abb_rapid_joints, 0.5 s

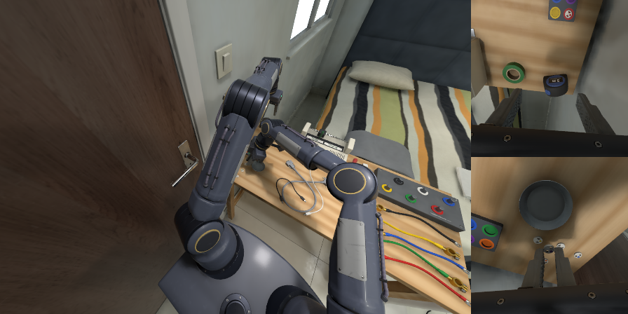R joints -32 80 35 49 -31 70 -70, 425 280 54, -22 27 -94, -77 -64 0, 14. L joints -14 45 -44 54 14 68 -12, 646 339 196, 26 4 -97, -13 99 0, 74. Torso joints 458. Camera 33 49 665, 48 39 -79, 63 -78 0
T_ROB_R: MoveAbsJ [-31.7,79.6,35.4,49.4,-31.3,70.4,-69.7], vmax, fine, tool0;
T_ROB_R: g_MoveTo 14.0;
T_ROB_L: MoveAbsJ [-14.0,45.3,-44.0,54.4,13.7,67.9,-12.2], vmax, fine, tool0;
T_ROB_L: g_MoveTo 73.6;
Set_torso [458.2];

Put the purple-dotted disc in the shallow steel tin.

T_ROB_R: MoveAbsJ [-26.5,78.4,34.6,50.7,-31.5,70.8,-74.4], vmax, fine, tool0;
T_ROB_R: g_MoveTo 10.4;
